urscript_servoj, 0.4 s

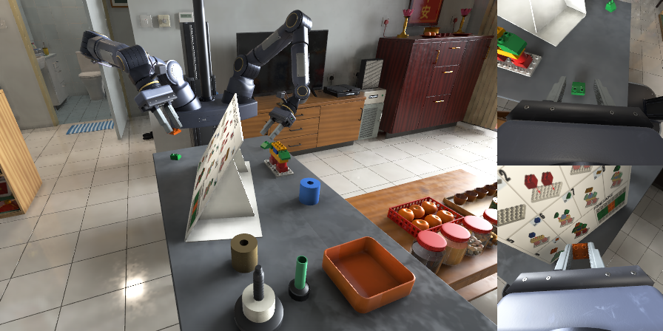R joints 50 49 67 79 127 -55 -21, 622 -287 202, 45 32 -84, 59 -81 1, 31. L joints 17 46 4 103 45 41 45, 477 111 57, 11 -76 -64, -99 -14 0, 54. Torso joints 477. Base. Camera 1443 -394 483, -81 35 -47, 40 91 -2
servoj([0.8659, 0.8602, 1.1693, 1.3846, 2.2092, -0.9523, -0.3621]) # right
rq_move(184) # right
servoj([0.2965, 0.8102, 0.0694, 1.7983, 0.7791, 0.7159, 0.7931]) # left
rq_move(131) # left
set_torso([0.477])
set_base([0.000, 0.000, 0.0000])

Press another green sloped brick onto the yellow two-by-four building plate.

rq_move(254) # right
servoj([0.3157, 0.8862, 0.0838, 1.7725, 0.7965, 0.6769, 0.7456]) # left
set_base([0.000, 0.000, -0.0001])
